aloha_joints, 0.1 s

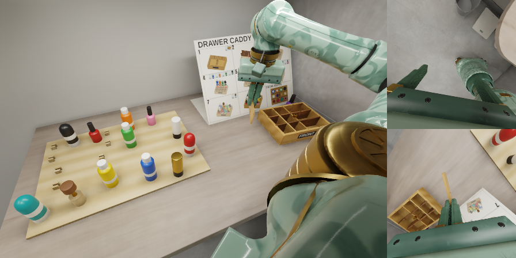R joints 106 108 -81 114 140 -128 -66, 310 -544 977, 0 0 -100, 88 48 0, 3. L joints 147 76 -121 134 144 -113 83, 363 318 997, 0 1 -100, -18 -98 -1, 110. Torso joints 244. Base. Head -52 42. Camera 159 -65 1285, 46 -58 -67, -78 -62 0
[2.573, 1.319, -2.109, 2.336, 2.510, -1.981, 1.443, 1.00, 1.844, 1.877, -1.406, 1.985, 2.446, -2.237, -1.154, 0.03, 0.244, 0.000, 0.000, 0.000, -0.899, 0.733]

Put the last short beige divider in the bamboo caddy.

[2.571, 1.319, -2.110, 2.337, 2.507, -1.980, 1.443, 1.00, 1.908, 1.965, -1.445, 1.899, 2.441, -2.298, -1.394, 0.00, 0.244, 0.000, 0.000, 0.000, -0.899, 0.733]
